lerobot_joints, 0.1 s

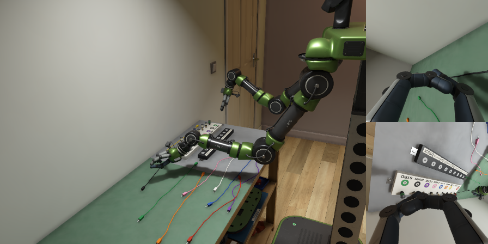R joints 8 35 89 0 -100 -120, 683 -226 955, 8 55 -83, -50 74 45, 0, tips 0 -18 145, 12 -22 98, -12 20 147. L joints 13 23 79 -16 -60 55, 741 490 905, 59 79 -17, 22 -35 -91, 0, tips 0 18 146, 12 21 97, -12 -20 147. Torso joints 561. Base. Camera -52 1424 1624, 50 -78 -39, -85 -52 -7
{"right_j1.pos": 8.0, "right_j2.pos": 34.8, "right_j3.pos": 88.6, "right_j4.pos": 0.2, "right_j5.pos": -100.5, "right_j6.pos": -119.8, "right_grip.pos": 0, "right_thumb_x.pos": 0.0, "right_thumb_y.pos": -17.6, "right_thumb_z.pos": 145.4, "right_index_x.pos": 11.5, "right_index_y.pos": -22.2, "right_index_z.pos": 98.0, "right_middle_x.pos": -11.5, "right_middle_y.pos": 19.5, "right_middle_z.pos": 146.6, "left_j1.pos": 12.9, "left_j2.pos": 23.1, "left_j3.pos": 79.1, "left_j4.pos": -15.9, "left_j5.pos": -60.3, "left_j6.pos": 55.3, "left_grip.pos": 0, "left_thumb_x.pos": 0.0, "left_thumb_y.pos": 17.6, "left_thumb_z.pos": 146.0, "left_index_x.pos": 11.5, "left_index_y.pos": 21.4, "left_index_z.pos": 97.4, "left_middle_x.pos": -11.5, "left_middle_y.pos": -19.6, "left_middle_z.pos": 146.8, "t1.pos": 561.2, "forward.pos": 0.0, "left.pos": 0.0, "turn_left.pos": 0.0}

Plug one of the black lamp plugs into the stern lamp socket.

{"right_j1.pos": 8.0, "right_j2.pos": 34.8, "right_j3.pos": 88.6, "right_j4.pos": 0.2, "right_j5.pos": -100.5, "right_j6.pos": -119.8, "right_grip.pos": 0, "right_thumb_x.pos": 0.0, "right_thumb_y.pos": -17.3, "right_thumb_z.pos": 145.3, "right_index_x.pos": 11.5, "right_index_y.pos": -22.3, "right_index_z.pos": 97.7, "right_middle_x.pos": -11.5, "right_middle_y.pos": 19.7, "right_middle_z.pos": 146.5, "left_j1.pos": 12.5, "left_j2.pos": 25.7, "left_j3.pos": 73.0, "left_j4.pos": -18.0, "left_j5.pos": -55.6, "left_j6.pos": 70.0, "left_grip.pos": 0, "left_thumb_x.pos": 0.0, "left_thumb_y.pos": 18.1, "left_thumb_z.pos": 145.6, "left_index_x.pos": 11.5, "left_index_y.pos": 21.4, "left_index_z.pos": 97.8, "left_middle_x.pos": -11.5, "left_middle_y.pos": -19.2, "left_middle_z.pos": 146.8, "t1.pos": 561.2, "forward.pos": 0.0, "left.pos": 0.0, "turn_left.pos": 0.0}
